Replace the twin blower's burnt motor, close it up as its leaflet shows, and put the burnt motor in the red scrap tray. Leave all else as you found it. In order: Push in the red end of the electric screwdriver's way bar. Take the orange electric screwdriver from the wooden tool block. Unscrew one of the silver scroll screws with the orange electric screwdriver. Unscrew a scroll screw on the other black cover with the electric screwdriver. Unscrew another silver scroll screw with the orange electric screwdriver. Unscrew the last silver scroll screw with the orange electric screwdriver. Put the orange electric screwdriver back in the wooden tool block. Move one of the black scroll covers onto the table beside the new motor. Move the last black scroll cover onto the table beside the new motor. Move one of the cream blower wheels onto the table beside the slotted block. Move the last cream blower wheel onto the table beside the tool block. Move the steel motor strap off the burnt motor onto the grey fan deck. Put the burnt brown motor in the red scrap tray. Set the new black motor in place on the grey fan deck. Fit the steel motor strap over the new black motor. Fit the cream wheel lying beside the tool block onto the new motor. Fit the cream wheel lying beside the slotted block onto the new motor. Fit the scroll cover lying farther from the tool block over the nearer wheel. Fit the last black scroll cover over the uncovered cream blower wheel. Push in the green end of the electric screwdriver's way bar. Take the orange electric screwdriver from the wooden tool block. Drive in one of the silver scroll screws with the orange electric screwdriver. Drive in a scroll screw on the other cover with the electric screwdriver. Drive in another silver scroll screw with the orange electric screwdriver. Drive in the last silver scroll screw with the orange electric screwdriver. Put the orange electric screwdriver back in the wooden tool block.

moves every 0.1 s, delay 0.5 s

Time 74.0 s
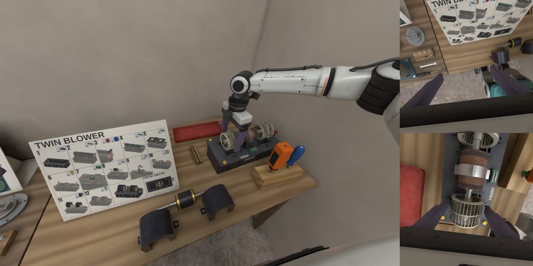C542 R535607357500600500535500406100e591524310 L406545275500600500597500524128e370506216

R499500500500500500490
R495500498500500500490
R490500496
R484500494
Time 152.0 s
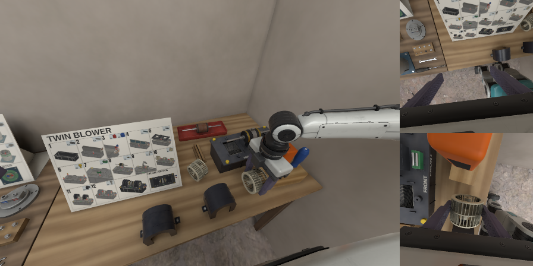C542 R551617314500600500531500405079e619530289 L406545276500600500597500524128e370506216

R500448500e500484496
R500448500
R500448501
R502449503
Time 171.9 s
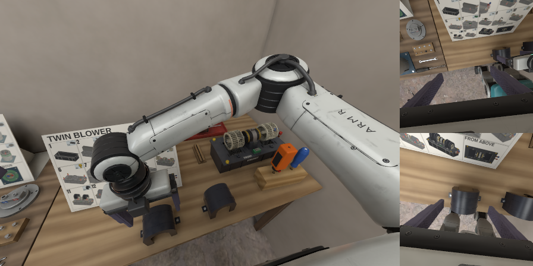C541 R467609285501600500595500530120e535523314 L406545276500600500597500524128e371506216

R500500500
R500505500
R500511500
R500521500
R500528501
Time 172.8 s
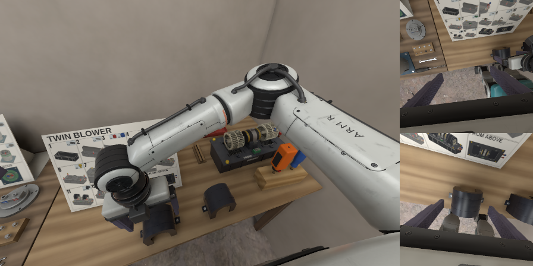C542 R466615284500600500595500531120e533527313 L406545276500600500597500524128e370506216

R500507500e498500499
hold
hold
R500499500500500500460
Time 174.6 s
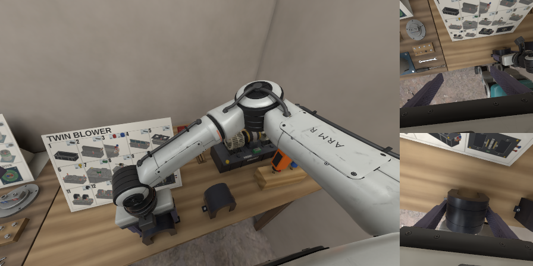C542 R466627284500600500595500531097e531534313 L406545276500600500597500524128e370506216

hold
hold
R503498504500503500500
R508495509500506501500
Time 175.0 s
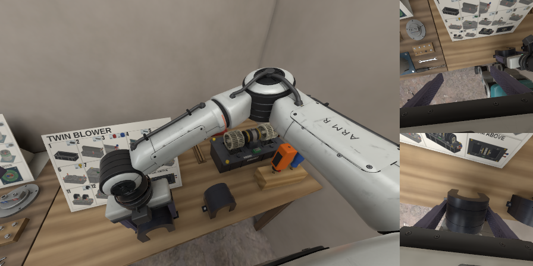C541 R466616285500600500595500531097e533528313 L406545276500600500597500524128e370506216

R516490516500510501500
R522486522500513500500e527488506
R526484527500516499500e531485505
R528483529500517499500
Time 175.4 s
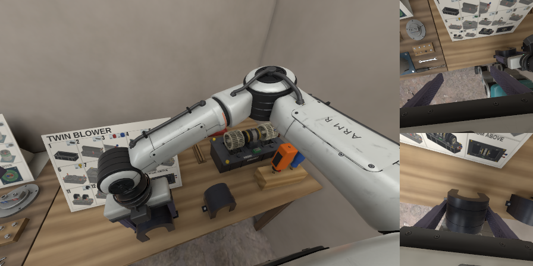C542 R467615285500600500595500531097e533528313 L406545276500600500597500524128e370506216

R528483529500518500500
R528483529500518500500
R528483529500517499500
R528482529500517499500
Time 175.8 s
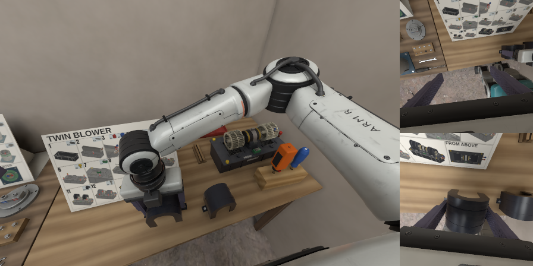C542 R474610293499600500599500514097e542525316 L406545276500600500597500524128e370506216

R528482529500518500500
R528483529500518500500e530491494
R528483529500518499500e526491493
R528483529500517499500e524494493
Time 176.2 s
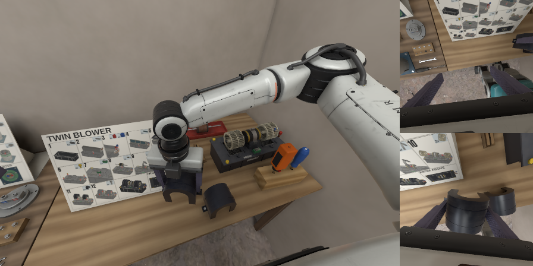C542 R487603305499600500599501487097e558520317 L406545276500600500597500524128e370506216

R528483530501517499500e524494492
R528483529500518500500e522495492
R528482529500518500500e520496492
R528483529500517499500e516496493
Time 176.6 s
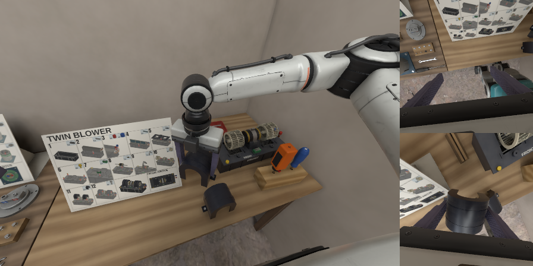C542 R500595318499600500592500460097e573517315 L406545276500600500597500524128e370506216

R528483529501517499500e514496493
R528483529501518499500e513496493
R528482529500518500500e510496494
R528483529500517500500
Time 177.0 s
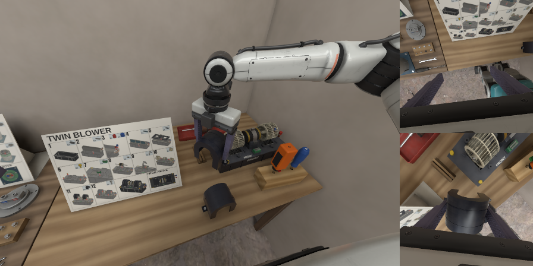C542 R512587331499600500577500437097e584514311 L406545276500600500597500524128e370506216

R527487528501517499500
R525493527501516499500
R519505520501512500500
R512515512500507500500
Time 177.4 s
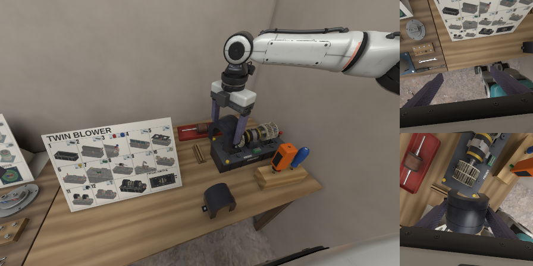C542 R525580344500600500558500418097e590513308 L406545276500600500597500524128e370506216

R506516506500503500500
R501513502
hold
R500502500
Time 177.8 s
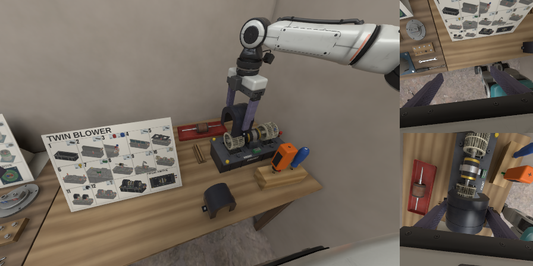C542 R537575356500600500536500407097e593512306 L406545276500600500597500524128e371506216

R500500500
hold
hold
hold
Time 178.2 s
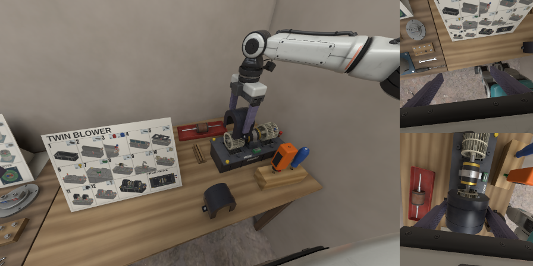C542 R539582358500600500531500405097e594515307 L406545276500600500597500524128e370506216

R499504499500501500500
R499509499
R500518500501500501500e504504499
R501525500502500502500
R501529500502500503500
R500529500502500504500
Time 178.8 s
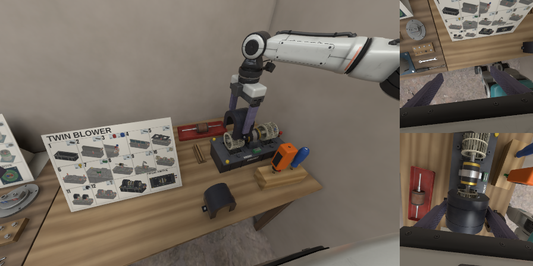C542 R539582358500600500531500405097e594516307 L406545276500600500597500524128e370506216

R500524500502500503500
R500517500501500502500
R500512499
R500509500501500501500
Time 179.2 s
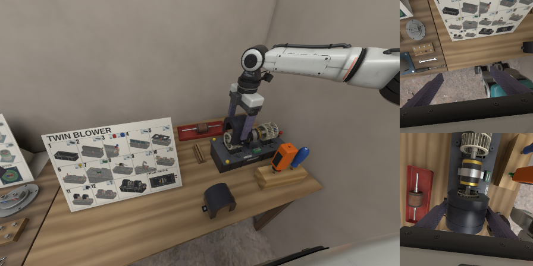C542 R539591358498600502531502405097e596518307 L406545276500600500597500524128e371506216

R500505500
hold
hold
hold
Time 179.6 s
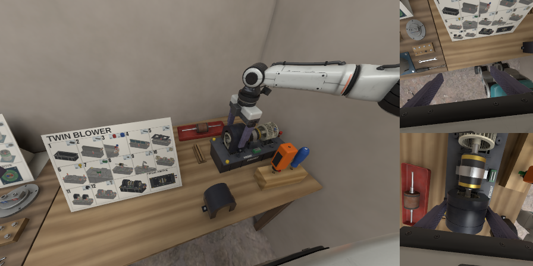C542 R539601358494600504531505405097e599523306 L406545276500600500597500524128e370506216

R500502500
R500504500
R500505500
R500504500
R501502499
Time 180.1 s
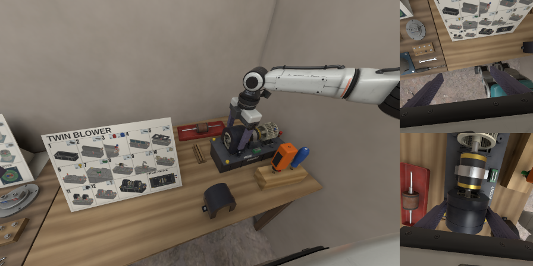C542 R539603358494600505531506405097e600524306 L406545276500600500597500524128e370506216

R501500498499500500500
R500500499498500500500
R499501500497500499500
R499502501496500499500
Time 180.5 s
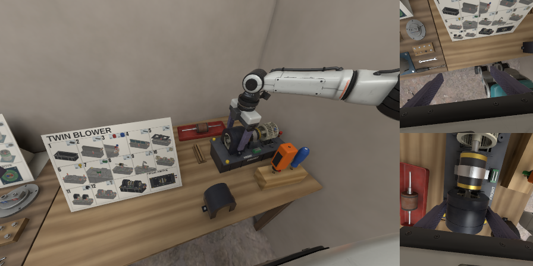C542 R539605358494600505531506405097e600525306 L406545275500600500597500524128e370506216

R500502501496500499500
R501501501
R502500501500500499500
R501500501501500498500
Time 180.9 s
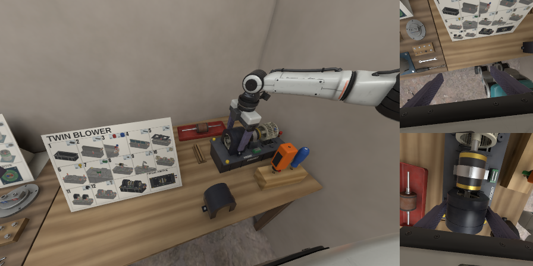C542 R539605357494600503531505405097e599525306 L406545276500600500597500524128e370506216

R500501501501500498500
R500502501501500497500e495495502
R499503500501500496500
R499503500
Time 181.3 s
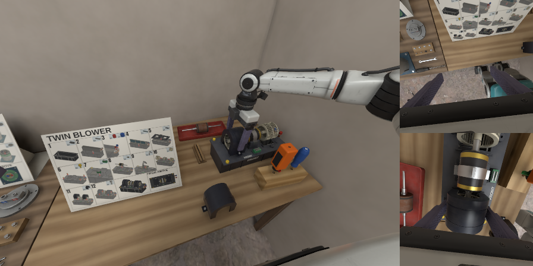C542 R539606358495600498531500405097e597526308 L406545275500600500597500524128e370506216

R500503500
R500502500
hold
hold
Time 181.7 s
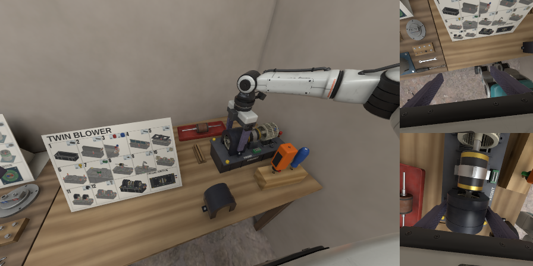C542 R539607358499600499531500405097e595525309 L406545276500600500597500524128e370506216

R500501500501500500517
hold
hold
hold
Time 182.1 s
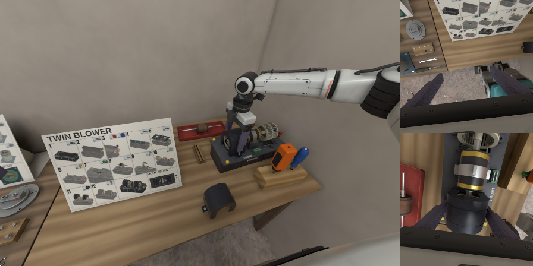C541 R539608358500600500531500405097e594525309 L406545276500600500597500524128e370506216

R500501500500500500500
R500500500
hold
hold
R500494500
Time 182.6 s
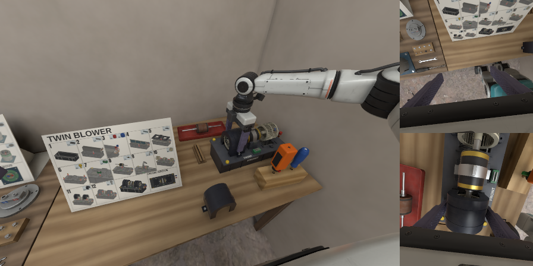C541 R539608358500600500531500405109e594525309 L406545276500600500597500524128e370506216

R500487500
R500475500
R500464500
R500455500
R500452498500499500500e499479495
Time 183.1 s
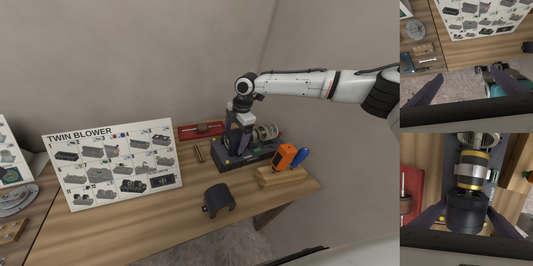C542 R539608358500600500531500405114e594525309 L406545276500600500597500524128e370506216

R497458493500495500500
R495468487500490500500
R493483482499485500500
R493496480499483499500
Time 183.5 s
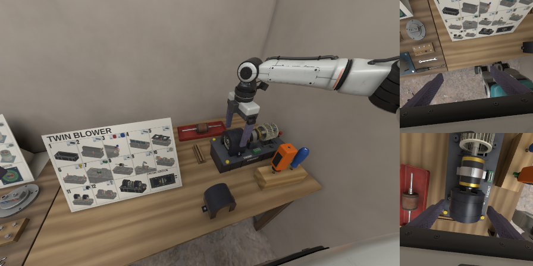C542 R539595358500600500531500405114e595522308 L406545276500600500597500524128e370506216

R493506479500483499500
R492511479500483500500
R492513478499482500500
R492513478499482500503e504502498
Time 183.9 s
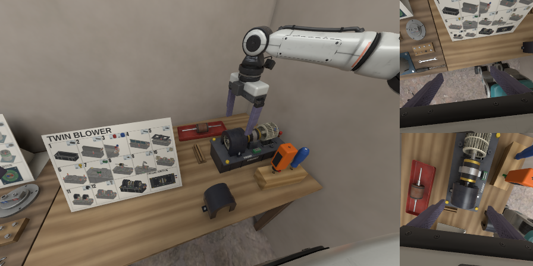C542 R537578354500600501541501409114e595514306 L406545276500600500597500524128e370506216

R492513479500483501500
R492512479500483500500
R493513478499483500500
R492513478499482500500
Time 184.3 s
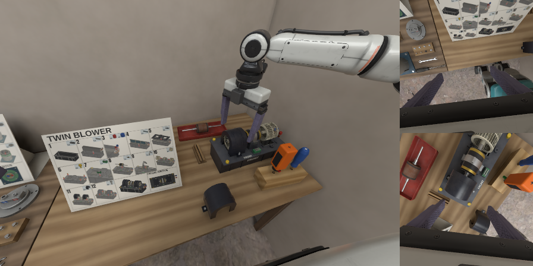C541 R534581344501600501564500423114e597515305 L406545276500600500597500524128e370506216

R492513478500482500500
R492513478500483500500
R493513479499483500500
R493513479499483500500e499502502
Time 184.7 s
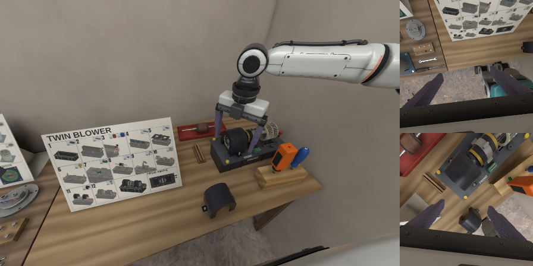C541 R530586335501600501582500443117e599516304 L406545276500600500597500524128e370506216

R492513479500483500500e496501503
R492512478500483500500e497502503
R492513478499482500500
R492513479499482500503
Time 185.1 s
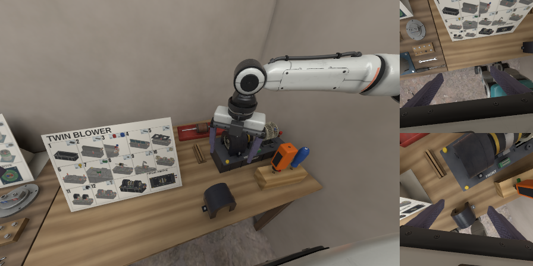C541 R527592325500600501595500468117e599518305 L406545276500600500597500524128e371506216

R492513479500483501500
R493513479500483501500
R494516480500485500500
R494519484500487500500
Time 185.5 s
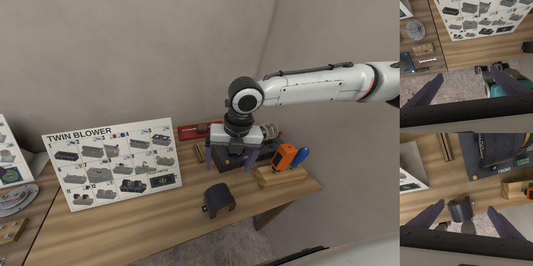C541 R523598316500600501600500494117e597519306 L406545276500600500597500524128e370506216

R496517490499492500500
R499512497
R500507499500500500500
hold
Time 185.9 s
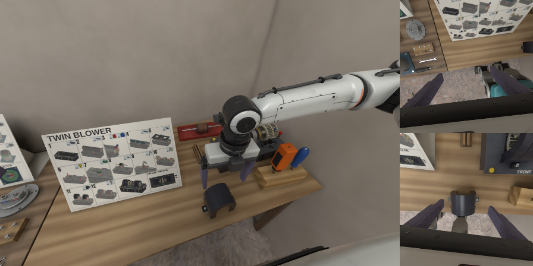C541 R520604306500600500598500521120e594522309 L406545276500600500597500524128e370506216

R500500500
hold
R500501500
R500505500
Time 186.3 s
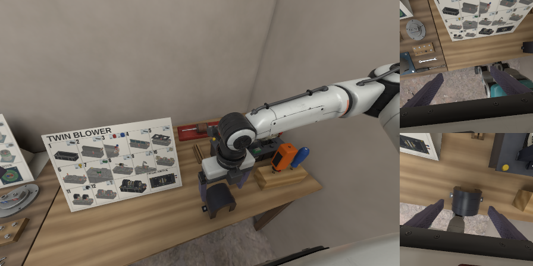C542 R518611303500600500595500530120e591525311 L406545276500600500597500524128e370506216

R500511500e498502502
R500520500e496506502
R500528500
R500531501
R500530500
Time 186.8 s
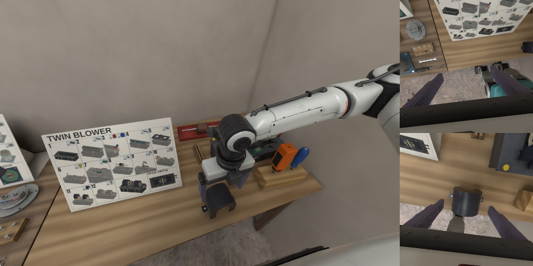C542 R518611303500600500595500530120e591526311 L406545276500600500597500524128e370506216

R500523500
R500514500
R500507500
hold
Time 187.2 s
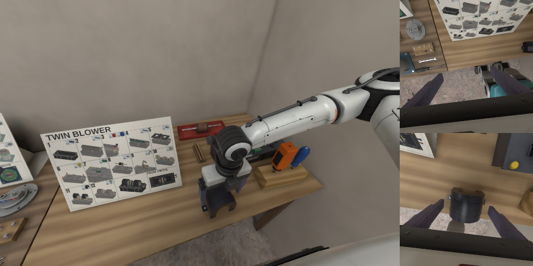C542 R518620303500600500595500530120e589528312 L406544275500600500597500524128e371506216

hold
R500500500500499500460
R500500500500499500460
R500500500500500500460
